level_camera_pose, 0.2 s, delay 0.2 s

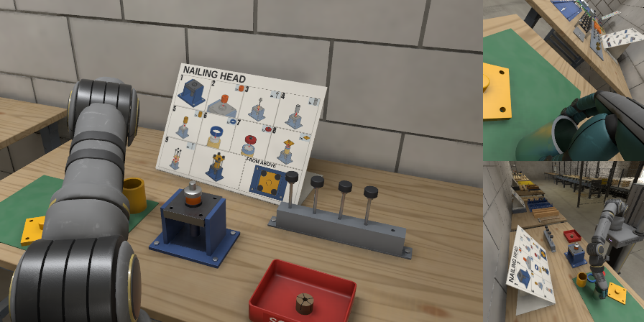R -362 539 892, 0 100 0, -84 0 54, 41, tips 13 11 105, 20 66 105, 5 65 106. Base. Camera 605, 0 47 88, 100 0 0
R410635473500600500416500554041t500500500i500500500m500500500 B500500500

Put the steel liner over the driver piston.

R410636473500600500416500555022t502524495i499486498m500485496
